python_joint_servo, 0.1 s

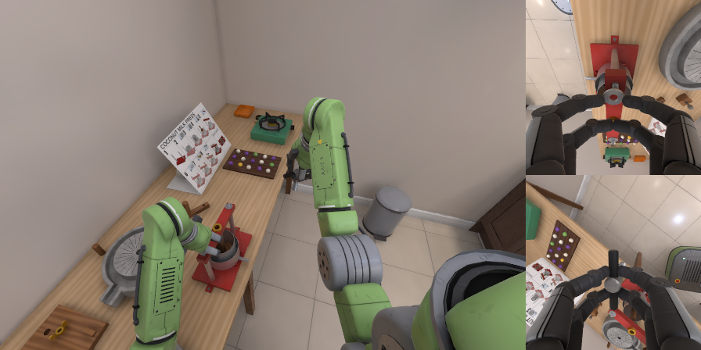R joints 12 2 81 44 129 142 -68, 592 -287 342, 31 1 -95, -95 -5 -31, 7, tips 19 -11 145, 18 12 146, -18 12 146, -18 -11 146. L joints -18 -12 50 90 132 139 23, 495 36 225, 29 -19 -94, 56 83 1, 21, tips 18 18 131, 18 -19 131, -18 -6 130, -18 7 130. Torso joints 811. Base. Camera 113 -25 842, 69 -21 -69, -29 -96 0
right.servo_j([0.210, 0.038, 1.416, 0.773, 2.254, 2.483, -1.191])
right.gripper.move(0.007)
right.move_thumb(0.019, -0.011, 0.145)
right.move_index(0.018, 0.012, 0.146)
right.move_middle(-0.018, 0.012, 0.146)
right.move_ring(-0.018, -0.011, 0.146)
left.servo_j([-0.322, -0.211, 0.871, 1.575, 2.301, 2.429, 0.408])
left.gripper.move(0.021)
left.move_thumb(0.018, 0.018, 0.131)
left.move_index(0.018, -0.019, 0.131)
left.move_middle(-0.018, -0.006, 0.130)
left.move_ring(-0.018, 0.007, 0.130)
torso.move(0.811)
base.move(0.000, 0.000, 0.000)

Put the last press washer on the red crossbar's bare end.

right.servo_j([0.210, 0.038, 1.417, 0.773, 2.253, 2.484, -1.192])
right.gripper.move(0.000)
right.move_thumb(0.018, 0.013, 0.132)
right.move_index(0.019, -0.027, 0.119)
right.move_middle(-0.018, -0.026, 0.121)
right.move_ring(-0.017, 0.025, 0.123)
left.servo_j([-0.316, -0.211, 0.864, 1.570, 2.306, 2.425, 0.405])
left.gripper.move(0.006)
left.move_thumb(0.019, 0.015, 0.129)
left.move_index(0.018, -0.014, 0.128)
left.move_middle(-0.018, -0.003, 0.129)
left.move_ring(-0.018, 0.004, 0.129)
